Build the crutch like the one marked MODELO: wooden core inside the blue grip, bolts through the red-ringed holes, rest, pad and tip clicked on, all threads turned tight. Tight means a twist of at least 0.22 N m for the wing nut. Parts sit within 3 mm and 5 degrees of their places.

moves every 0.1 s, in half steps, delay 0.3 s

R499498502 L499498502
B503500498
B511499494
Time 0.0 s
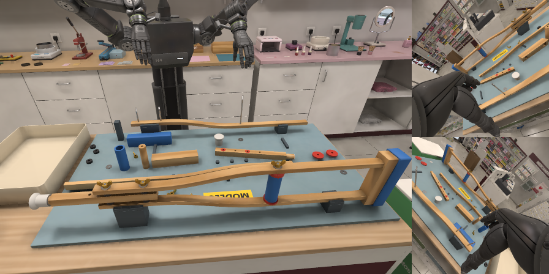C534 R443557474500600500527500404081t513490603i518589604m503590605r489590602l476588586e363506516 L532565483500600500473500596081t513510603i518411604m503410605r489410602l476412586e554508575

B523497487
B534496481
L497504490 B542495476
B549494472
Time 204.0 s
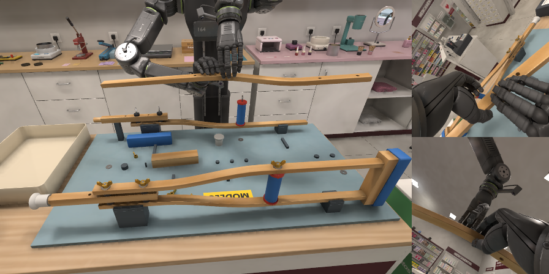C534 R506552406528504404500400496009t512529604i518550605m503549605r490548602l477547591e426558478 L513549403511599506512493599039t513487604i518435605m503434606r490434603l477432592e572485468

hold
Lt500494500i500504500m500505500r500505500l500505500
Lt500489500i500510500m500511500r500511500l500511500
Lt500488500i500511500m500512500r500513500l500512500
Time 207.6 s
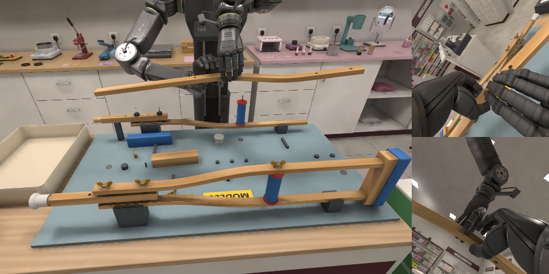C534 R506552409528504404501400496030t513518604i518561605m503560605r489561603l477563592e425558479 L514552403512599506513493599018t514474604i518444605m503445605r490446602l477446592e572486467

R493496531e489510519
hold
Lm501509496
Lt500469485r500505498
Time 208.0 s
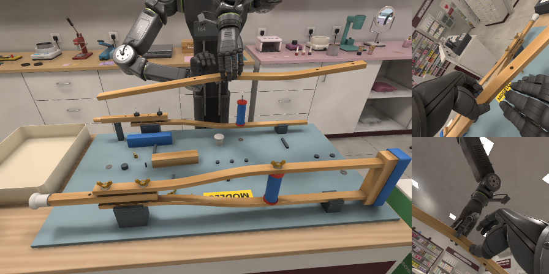C534 R503551417527504404501400496030t513518604i518561605m503560605r489561603l477563592e421561484 L514552404512599506513493599018t514475604i518444605m503445605r490446602l477446592e572486467

Lm501510496
Lt500468484i498520492
Rt500498501i500503501m500501501
Rt499490502i501511502m501507502r501492496l500497500
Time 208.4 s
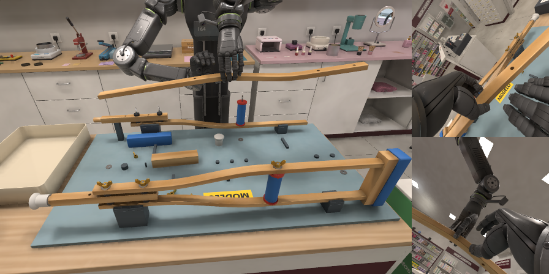C534 R503551417528504404501400496030t513518604i518561605m503560605r489561603l477563592e420562486 L514552403512599506513493599018t514475604i519444605m504445605r490446602l477446592e572486467

Rt500480501i502521501m501517502r501477483l503484494
Rt500476498i502522498m502524500r502473465l505472479
Rt500481497i501516497m502522498r503483461l504475465
Rm501513498r502495472l502488468
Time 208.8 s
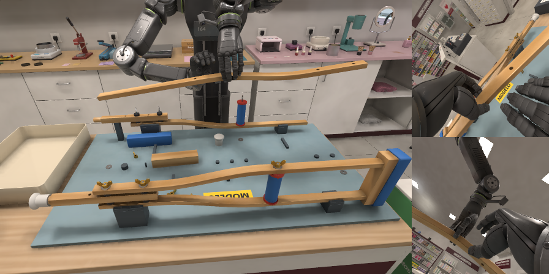C534 R503551417528504404500400496042t512512606i518568607m504565607r490556600l477561592e420562486 L514552403512599506513493599018t513475604i516444605m504445605r489446602l477446592e572486467

Rr500500488l500499481
Rr500500496l501500492
R501498504r499500498l501500496 Lt501466483i501521492m500511496
R495498519 Lt502465482
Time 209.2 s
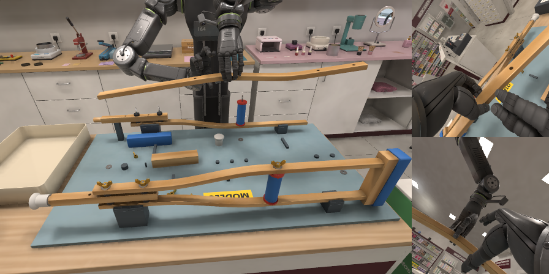C534 R503551417528504404500400496081t512490603i520588605m505589605r492534558l482532555e420562486 L514552403512599506513493599018t513475604i516444605m504445605r489446602l477446592e572486467

R487498542t500501501i500498501m500499500l500500499 Lm500511495
R466498553506498500500t500507502i500493501m500493500e457500537
R441498551517498500500t500512501i500488501m500488500
R414498526528498500500t500512501i500489500m500488500
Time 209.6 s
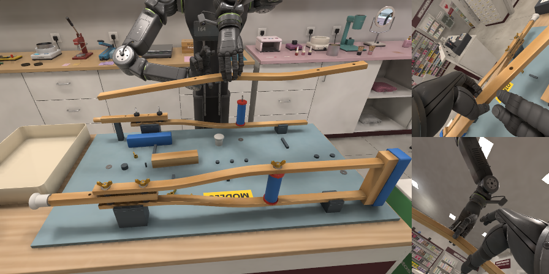C534 R503551419528504404500400496081t512489603i520588605m505589605r491533556l482533550e420562486 L514552403512599506513493599018t513474604i516444605m503445605r489446602l477446592e572486467

R394500500538498501500t500510500i500490500m500488500
R385500477544498501500t500509500i500490500m500488500
R381500470549496501500t500510500i500491500m500493500e407396540
R381500470549496501500t500503500i500497500m500495500e414388543
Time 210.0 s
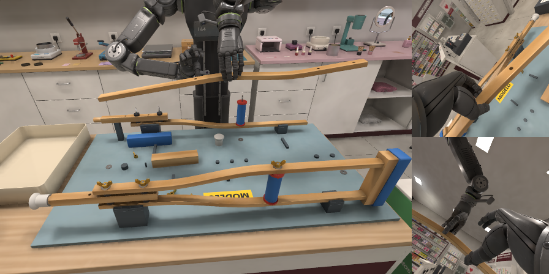C534 R492552426529514405500401485062t512502605i520575606m505577605r491533556l482533550e410560493 L514551404512599506513493599018t513474604i516444605m503445605r489446602l477446592e572486467

R379500475549498501500t500502500i500498500m500497500e421384552
R378500483549498501500i500498500m500499500e433386561 Lt501466482r501504499
R377500493549498501500t501517497i500490498m500492498r500501499l500500499e445388569
R375502504549498501500t500502500i500500499m500499500r501500500l501500500e456390575
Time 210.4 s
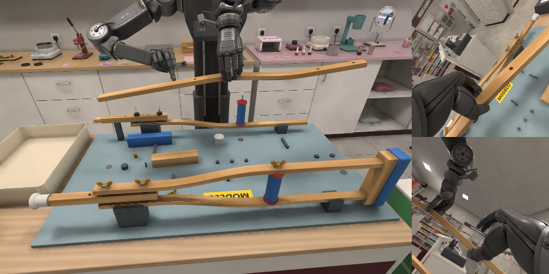C534 R472553421531540414502409458045t512510605i520567606m505567605r491533556l482533550e394544501 L514552403512599506513493599018t513474604i516444605m503445605r489446602l477446592e572486467

R374502512549498501500t500499500m500501500l500500501
R374504518549498501500i500505501l500500501 L503496503499502502500
R375504522549498501500t500498500 L503496503499506504500t501465481i501522491r500505499
R375502529549498501500r499500500 L504494506498510506500
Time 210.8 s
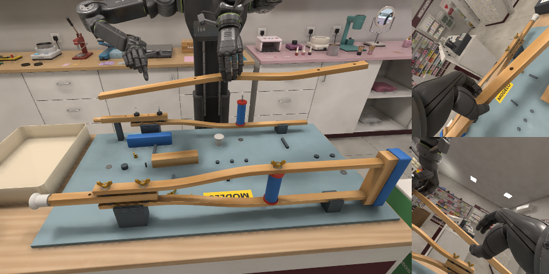C534 R450555420532563429503425434033t513517604i520562605m505563605r492534555l482533550e383524513 L514552403512599506513493599018t512474604i516444605m503445605r490446602l477446592e572486467

R374502537549496501500 L506494506497514508500
R376502548547496500500 L505492508498518510500
R377502557547496500500 L506492506498522512500
R379502564546496502500 L507492509497526514500
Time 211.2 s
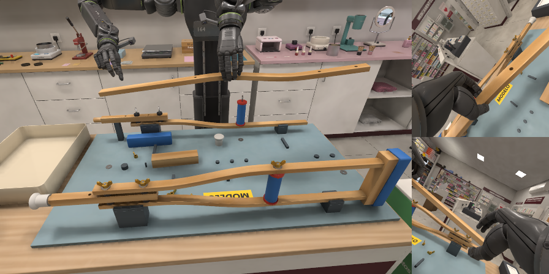C534 R429556424533581451503447415040t512513605i520566606m505566605r492533556l482533550e380508525 L514551404510599505516494598018t512474604i515444605m503444605r489445602l477446592e574487468

R380504567546496502500 L507490509496530516500
R385504565544496501500 L509490510496532516500
R393504561542498501500 L507490509497536514500
R411504551536498500500 L507494511498538510500
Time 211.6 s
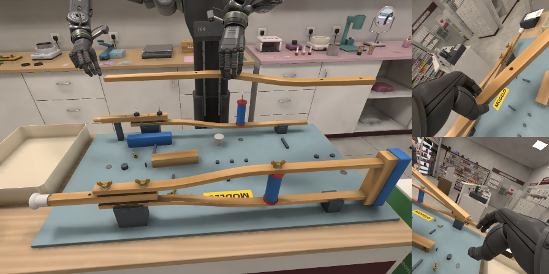C534 R407557434534591475506472404040t512513605i520566606m505566605r491533556l482533551e383490531 L514550404504600502530497595018t512474604i515444605m503444605r489445602l477446592e579488468

R432504541529498502500 L506496513499540508500e528522504
R473504528 L506500513501540504500
R515504518 L506502513499540502500
R557504512504500501500 L504502512499540502500
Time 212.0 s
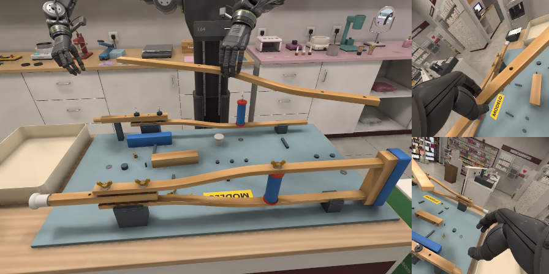C534 R390558444535594497507494400040t512513605i520566606m505566605r491533556l482533551e387480529 L515549406497600501549501587018t511474604i515444605m503444605r489445602l477446592e587491470

R587504513 L506504513499540502500
R606504513 L504504512499542502500
R619506513 L505504510500542500500
R623506513 L505504510500542500500
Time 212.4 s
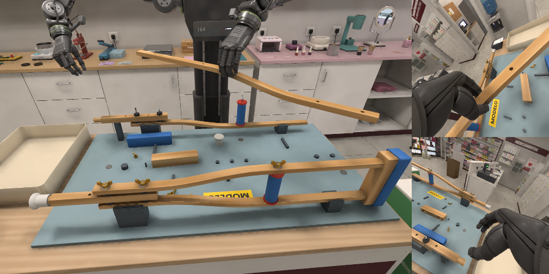C534 R392559447534594503508500400040t512513605i520566606m505566605r491533556l482533551e389477528 L515550407496600502568502573018t511474604i515444605m503444605r489445602l477446592e591495470

R623506513 L505504510500540500500
R617504513 L503506510500540500500i502523490m501512495r501506498
R608504514 L503506510500540500500e486528491
R587502513 L504506508500540500500e481524489
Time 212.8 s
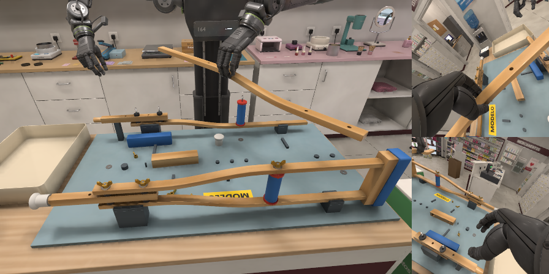C534 R412560448534594503508500400040t512513605i520566606m505566605r491533556l482533551e392471527 L516551409496600503584502554018t511474604i515444605m503444605r489445602l477446592e593502469

R569502510 L504504508500540500500t503463480i504525489
R542500507 L504504506500542500500
L504506506500542500500
L504506508499542502500t503464480i502523490r500505498
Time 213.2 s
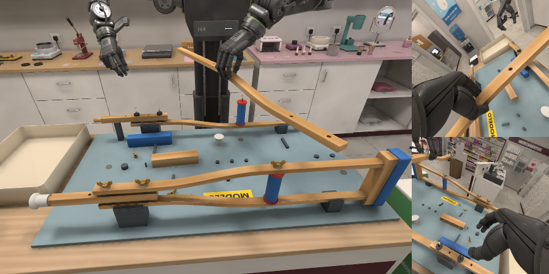C534 R429561450534594503508501400040t512513605i520566606m505566605r491533556l482533551e395468522 L516552410497600504594501533018t511474604i513444604m503445605r489446602l477446592e591507468

L503508510500540500500t503464481i501522491
L502506511500540500500
L501506515500540500500e468508488
L501508520500540500500t504464481i504524490r500504499e470502489
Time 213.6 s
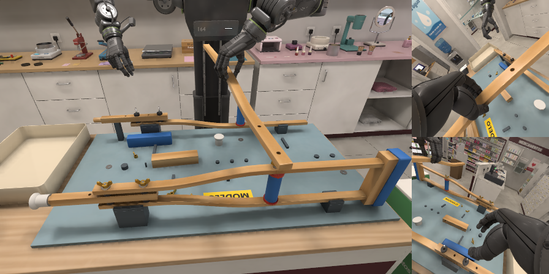C534 R433562450534594503508500400040t512513605i520566606m505566605r491533556l482533551e396467520 L516554410498600505600502509018t511475604i515444605m503444605r489445602l477446592e587511466

L501508522500540500500e471494492
Re500500494 L499510525500540500500e471490492
L500510530500540500500e474486495
L500512536500540500500e479486494
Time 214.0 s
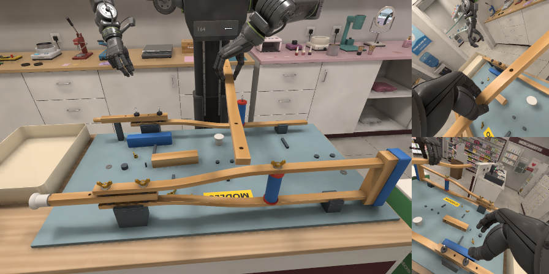C534 R433562450534594503508500400040t512513605i520566606m505566605r491533556l482533551e395467520 L516555412499600505599502485018t511475604i513444604m503445605r489446602l477446592e582512465

L501514543500542500500e486492497
L502516552500540500500e496492499
L503520556500540500500e500490500
L503520563500540500500e506490502
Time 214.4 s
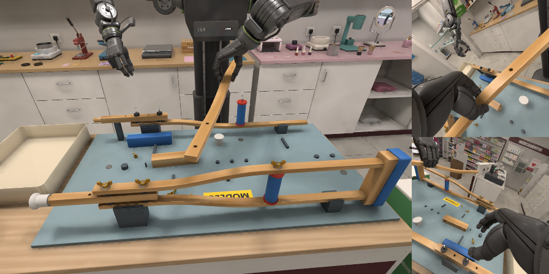C534 R432562450534594503508500400040t512513605i520566606m505566605r491533556l482533551e396468521 L516557417500600505592502462018t511475604i513444604m503445605r489446602l477446592e579510464

L501520566500540500500e506488502
L501520573500540500500e506492500
L500520575500540500500e509492503
L502520577500542500500e506490502
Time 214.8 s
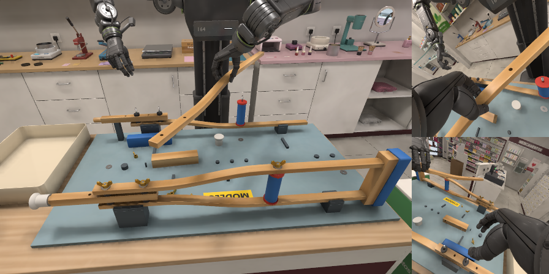C534 R433562450534594503508500400040t512513605i520566606m505566605r491533556l482533551e395467520 L516561426501600505581502441018t511475604i513444604m503445605r489446602l477446592e579509464

L502520577500542500500e500486500
L502522575502540501500e496480501
L501522573502540501500e492484499
L501522568500540500500e486488497
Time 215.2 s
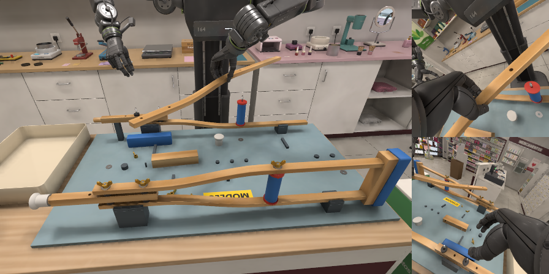C534 R433562450534594503508500400040t512513605i520566606m505566605r491533556l482533551e396467520 L516565438502600504564501423018t511475604i513444604m503445605r489446602l477446592e582507465

L501522562501542498500e482486498
L502524552501540498500e474490495
L500524540500540500500e472498494
L500524530500538500500e469504493
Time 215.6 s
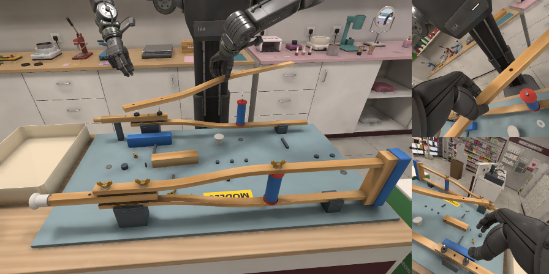C534 R432562450534594503508500400040t512513605i520566606m505566605r491533556l482533551e395467520 L516569450503600503544502410018t511475604i513444604m503445605r489446602l477446592e581504465

L499522519500538500500e462500493
L500518511500534500500e456490492
L499514502500530500500e453480496
L501510498500526500500e452476497
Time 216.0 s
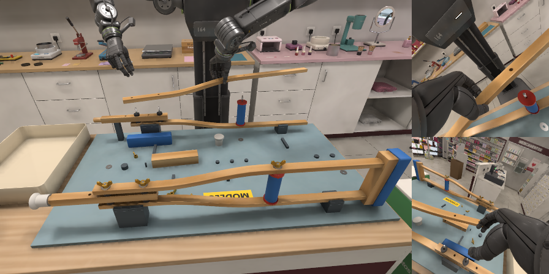C534 R432562450534594503508500400040t512513605i520566606m505566605r491533556l482533551e396468520 L516574457504600502522501402018t511475604i513444604m503445605r489446602l477446592e577503464

L501508496500522500500e456478499
L501504496500516500500e464484500
L503504499500512500500e472488500
L503502499
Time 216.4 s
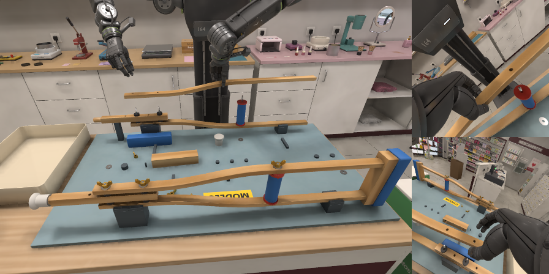C534 R432562450534594503508500400040t512513605i520566606m505566605r491533556l482533551e395467520 L515576457504600502504502400018t511475604i513444604m503445605r489446602l477446592e570500464

hold
hold
hold
R511516504
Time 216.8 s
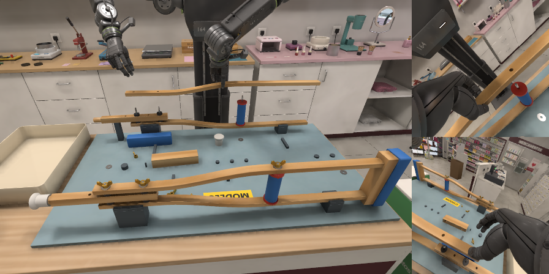C534 R432562450534594503508500400040t512513605i520566606m505566605r491533556l482533551e396467520 L515577456505600502497502400018t511475604i513444604m503445605r489446602l477446592e565497464

R522534504499500502500
R534556506
R538568505501502504500 Lt505464481i504523491m500511496r500503499
R538566505
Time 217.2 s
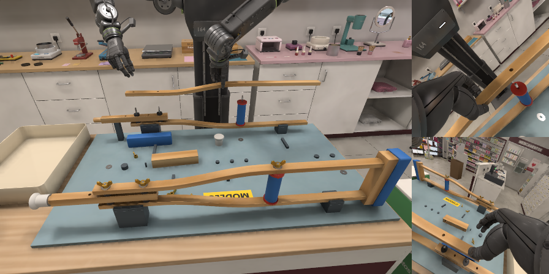C534 R433563450534594503508500400040t512513605i520566606m505566605r491533556l482533551e395468520 L515577456505600502497502400018t511475604i513444604m503445605r489446602l477446592e565497464

R532558505 Li501521492
R523546506e490540462 Lt503465481i496514495m501510496
R519538507e491534471 Lt505467483i496510496m501510496
R515532505e494532475 Lt506469486i499513496m501509497
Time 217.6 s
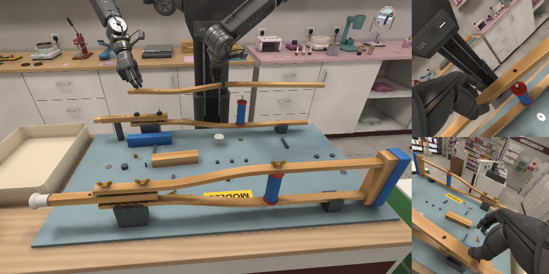C534 R439574450532595503507501400040t512513605i520566606m505566605r491533556l482533551e392476512 L515577456505600502497502400018t512475604i523446605m502444605r488444602l477446592e565497464

R513528505e491532484 L503498503i498515495m501510496r501505499
R508518503e496522488 Lt504467482i498519493m502512495
Re498512493 Lr501505499
hold
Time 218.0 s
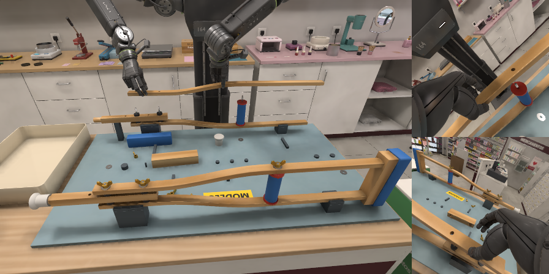C534 R442581451532595503507501400040t512513605i520566606m505566605r491533556l482533551e391482507 L515577456505600502497502400018t512474604i520443605m502443605r488443602l477446592e565497464

Rt500503500i500497500m500497500 Lt504464480i496521492m501513495r501506498
Rt500509500i500491500m500492500 Lt504463479
Rt500512500i500487500m500488500 Li497522491
Rt500504500i500496500m500496500 Lt504464479i498524490
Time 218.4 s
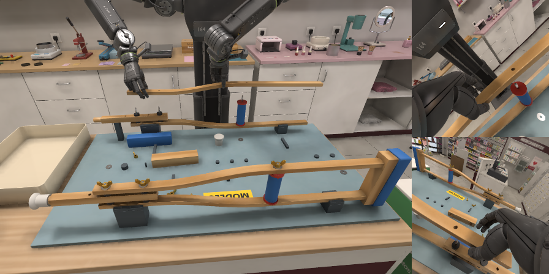C534 R443583451532595503507501400040t512513605i520566606m505566605r491533556l482533551e390485505 L515577456505600502497502400018t513473604i521443605m503443605r488444602l477446592e565497464

Rt501514496i499492498m500493498r500501499l500500499
Rt504532486i498484494m499486494r500500498l501500498 Lt503465480i499523491
Rt507545472i497475489m499477488r500500497 Lt503464479i503526489
Rt507544471i497474488m499476487l501500498 Lt504462477i503527488m502514494
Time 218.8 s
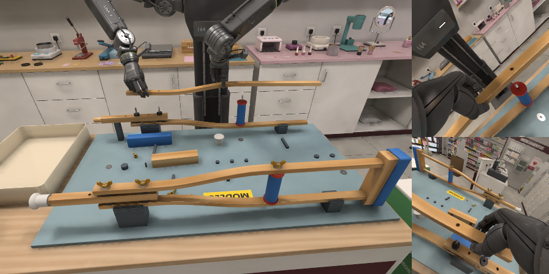C534 R443583451532595503507501400023t512521605i520557606m505557605r491533556l482533550e390485506 L515577456505600502497502400017t513473604i515443605m502443605r488444602l477446592e565497464

Rt507544470i496472487m499475486r500500498l501500498 Lt503462478i500525490
Rm499477487r500500498l501500498 Lt502463478i498522491m501513494
Rt506542472i496472487m499478487r500500498l500500498 Lt501464480
Rt505539477i496476490m498480489r500500498l500500498 Lt501465481i499522492
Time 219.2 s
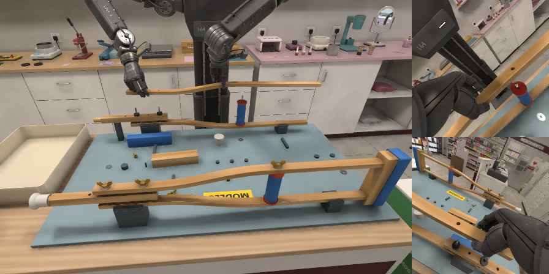C534 R443583451532595503507501400016t513526603i520556605m505554605r491534553l482533548e390485506 L515577456505600502497502400017t514474604i519443605m503444605r488445602l477446592e565497464

Rt503534482i496479492m499483491r500500498l500500498 Lt501466482i498521492m501512495
Rt502529486i498482494m498486493r500500498 Li498520492r500504499
R501498503499500502500t501527489i500483495m497488494r500501498l500501498 Lt500467483
Rt501524490i499484495m497489494
Rt501522491m499489495
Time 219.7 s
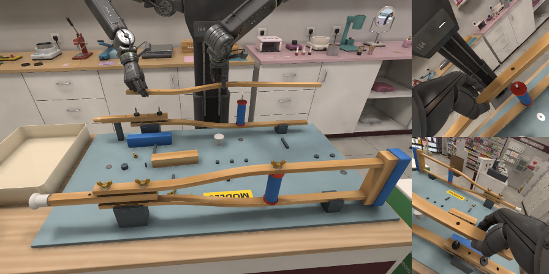C534 R443583451533595503507501400016t514526604i518556605m508554605r492533550l482533545e390485506 L515577456505600502497502400018t514474604i519443605m503444605r489445602l477446592e565497464

R501504503500500500500t500521492i498485495m499490495r500501499l500501499 L501502503
R499516504501498498500t501526489i497482494m499488494 L499510504503500499500
R497528503503498497500t502531485i497479492m499486492r500501499 L494520504503500497500e475512497
R494538504503498497500t502532484m499485492r500501499l500501500 L492526504506500496500e469516497
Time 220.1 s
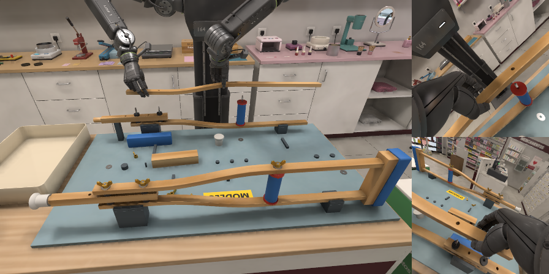C534 R443583451532595503507501400017t514526604i520556606m505554605r492534548l482534544e390485505 L515577456505600502497502400018t514474604i519443605m503444605r488445602l477446592e565497464

R492542504505500498500t502533483i497478491 L490530503t499468484r501505499e467518497
R492544504503500497500 L492530504506500496500e465524496
R495540502503500497500 L492530504e467524497
R495534502503500497500t503534482i498477491m500484492 L497524503503500497500e471518498
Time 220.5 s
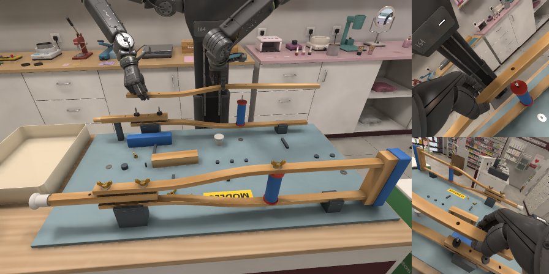C534 R442587451533594505507503400016t514526604i520556605m505553605r492535547l482535543e389489505 L515580456506600503497503400018t514474604i519443605m503444605r488445602l477446592e562499463

R497524503 L497516503503500497500t499467483r501506498e475514499
Le483508500
R499504504i503476490m501486492
Rt504534482i503476490 Lt500466482i498521492
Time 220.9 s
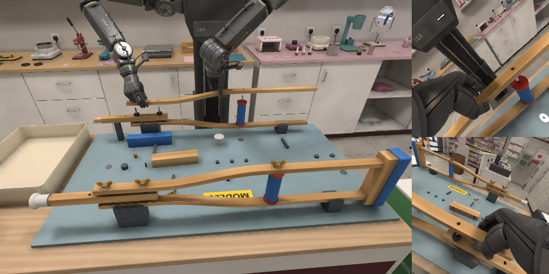C534 R441594451536593508507506400016t512526604i517556605m504553605r492536547l481535543e387496504 L513586456508600506498506400018t514474604i519443605m503444605r488445602l477446592e557502463

hold
hold
Rt501531485i492482493m500490494r500501500 L503500503t500465481i499523491m501513494
Rt499525489i490486495m500494496
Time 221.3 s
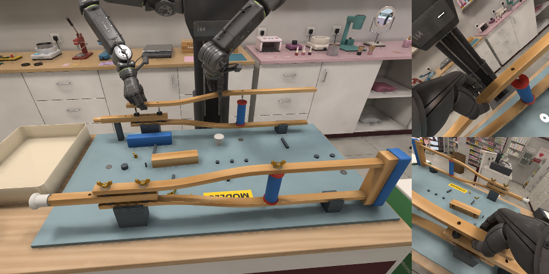C534 R440596451535593509508506400014t512527603i516556605m504551604r492535547l481535543e387497503 L512587456509599507498507400018t514474604i518443605m503444605r489445602l477446592e555503463

R504498501t498518494i492488497m500497498
R504496501498498499500t499515495i496488497 L502500505
Rt500518494i497484495m500494497
Rt501521492i497482494m500492496
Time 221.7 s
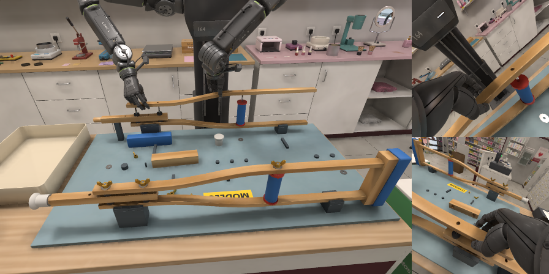C534 R440596451536593509507506400016t512526604i522557606m505552604r492536547l481535543e387497503 L513587456509599507498507400018t513474604i517443605m503444605r489445602l477446592e555503463

R503498503t502526489i497480493m500490495
Rt503530486i497478491m500488494
Rt504532484i497477490m499487493
R503498503t504533484i497476490m499486493
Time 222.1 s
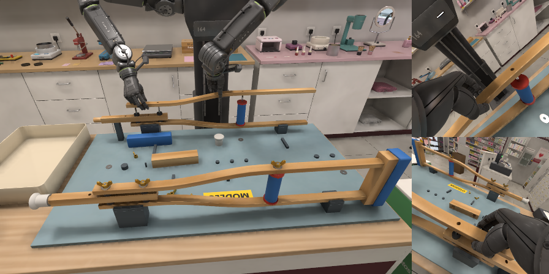C534 R440596451536593508508506400016t512526604i520557606m505552604r492536547l481535543e387497503 L513587456509599507498507400018t513474604i516443605m503444605r489445602l477446592e556503463

R503500503501500498500 L502498501502500501500e489496502
R503500503 L504498501504500499500e478494503
Lt499465481
R501498503501500498500t504531486i502478492m501489495
Rt503530487
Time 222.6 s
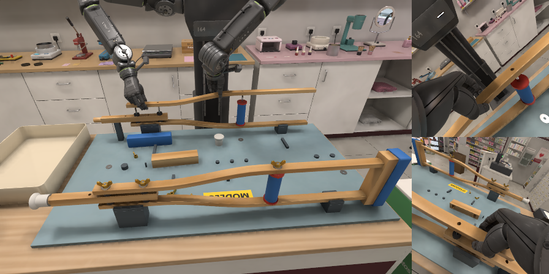C534 R441596451536593509508507401014t511526604i515556605m504551604r492536547l481535543e387497503 L513587456509599507498507400018t513474604i516443605m503444605r489445602l477446592e555503463

Rt503529487i502479492m500490495
Rt502525490i501482494m500491496
Rt501521492i501485495m500494497
R503498503t499516495i500488496m500497498 L501498503
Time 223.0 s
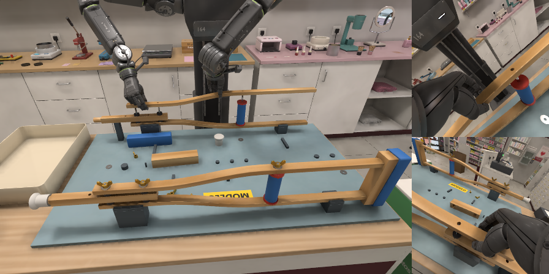C534 R440596451536593510508508401015t511526604i517556606m505551605r492536546l481535543e387497502 L513587456510599508498508400018t512474604i516443605m503444605r489445602l477446592e553501463

R504498501501500498500t499513496i500489497m500498499
R504500501t499512497i499490497m500498499 L502500501502500501500e487504500
Rt499513496i499488496 L502502501504500501500e485504501
R506502502t500517495i499486496m500496498 Le483504500
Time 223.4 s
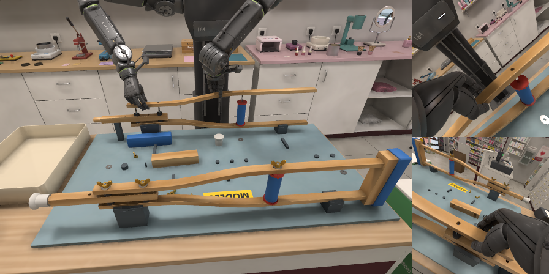C534 R440596451536593510508508401016t512525604i520556606m505551605r492536547l481535543e388497502 L513587456510599508498508400018t512474604i516443605m503444605r489445602l477446592e553501463

R503504503500500500500t501520493i498485495m500495497 L501504503
R503506503t501521493m500494497 L501506503
R503506503 L501508504
R503508503 L503508503
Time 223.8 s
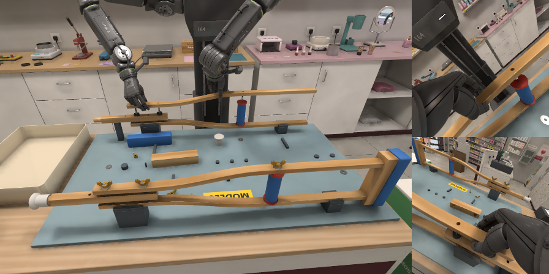C534 R441597451536593511508508401016t511525604i521556606m505551605r492536547l481535543e388497502 L513588456509599510498510401018t512474604i516443605m503444605r489445602l477446592e552501464

R503510503 L501510503t499466482
R503514503 L501514503
R503516503 L501518503e501528496
R503518503 L501520503
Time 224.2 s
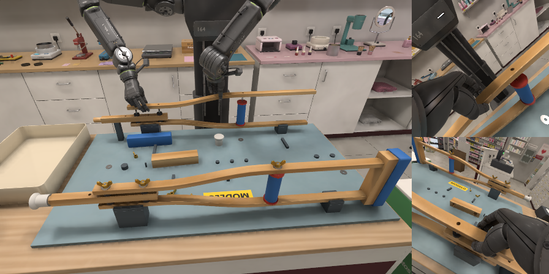C534 R441598451536593511508509401016t511525604i520556606m505551605r492536547l481535543e388498501 L513589456509599510498510401018t512474604i516443605m503444605r489445602l477446592e551502464

R503516503 L501518503
R503514503 L501514503
R503510503 L501510503
R503506503 L501508503
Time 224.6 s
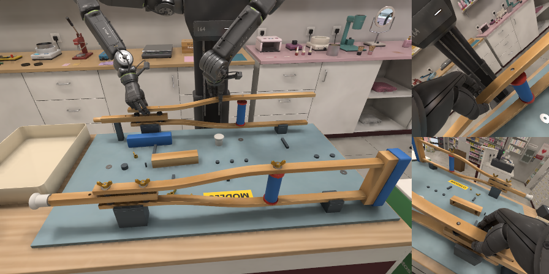C534 R441602451535593511508509401016t511525604i520556606m505551605r492536547l481535543e387501500 L513592456509599510498510401018t512474604i516443605m503444605r489445602l477446592e552505463

R503504503
R503504503501500498500t502521492i498484494 L501502503
Rt503522492
hold
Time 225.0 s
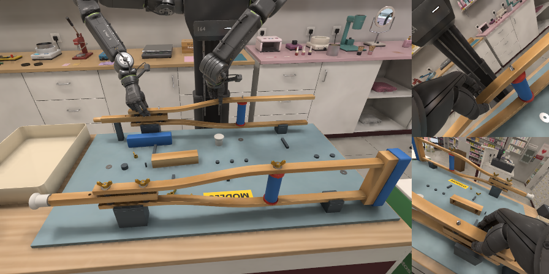C534 R441603451535593511508509401016t511525604i520556606m505551604r492536546l481535543e387503500 L513594456509599510498510400018t512474604i516443605m503444605r489445602l477446592e552507463

Rt503525490i499483494
Rt502520493i499487496m499496499 Lt498473488i501519493m500510496r501505499
Rt501507499i499496499m500498500 Lt499490497i501506499m500504499r500502500
Rt500499500i499500500m500501500 Lt500501500i499500500m500499500r500499500l500499500
Rt500499500i499501500 Lt500501500i499499500r500499500l500498500
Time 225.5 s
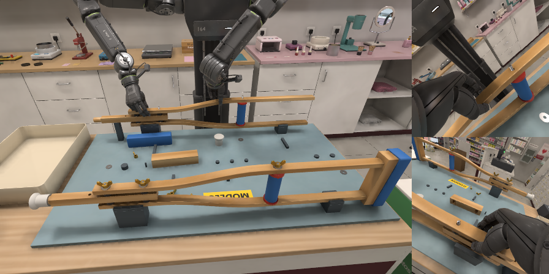C534 R441603451535593511508509401016t511525604i520555606m505550604r492536546l481535543e387503500 L513595456509599510498510400018t512474604i516443605m503444605r489445602l477446592e552508463

Rt500499500i500502500m500503501 Lt499501500i499498500m500498500r500498500l500497500
Rt500499500i500503500m500504501 Lt499502500i500498500m500498500r500497500l500497500
Rt500495500i500505500m500509501r500499501l500500501 Lt499507500i500495500m500494500r500494500l500493500
Rt501490499i500509499m500517501r500499504l501498504 Lt500511500i500491500m500492500r500492499l500489500
